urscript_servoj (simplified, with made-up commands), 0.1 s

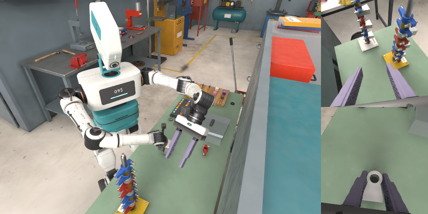R joints 80 -2 -103 71 -63 55 -63, 363 189 32, -33 49 -81, 83 56 0, 35. L joints 97 15 -72 46 -71 80 -43, 647 11 319, 16 -62 -77, -97 -25 0, 57. Torso joints 312. Base. Camera 1020 -304 917, -68 45 -58, 55 83 0
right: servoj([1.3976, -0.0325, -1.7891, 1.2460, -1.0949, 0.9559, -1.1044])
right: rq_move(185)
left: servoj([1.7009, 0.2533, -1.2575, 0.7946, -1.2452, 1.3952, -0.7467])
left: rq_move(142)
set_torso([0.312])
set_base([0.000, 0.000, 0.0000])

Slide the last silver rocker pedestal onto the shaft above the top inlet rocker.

right: servoj([1.4892, 0.0308, -1.7732, 1.3556, -1.0773, 0.9486, -0.9986])
right: rq_move(254)
left: servoj([1.6501, 0.4064, -1.2644, 1.0149, -1.2604, 1.3473, -0.6595])
set_torso([0.311])
set_base([0.000, 0.000, -0.0001])
